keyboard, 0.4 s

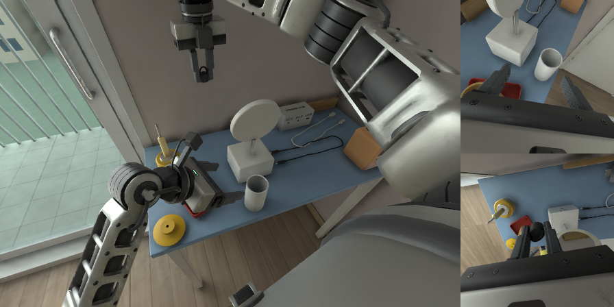R -69 223 479, 0 100 0, 91 0 41, 24. L -11 372 256, 63 62 47, 60 0 -80, 90. Base. Head -30 47. Camera 516, 0 74 68, 100 0 0

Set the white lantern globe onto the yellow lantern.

R> x24 L> d32 f23 s8 e3 z3
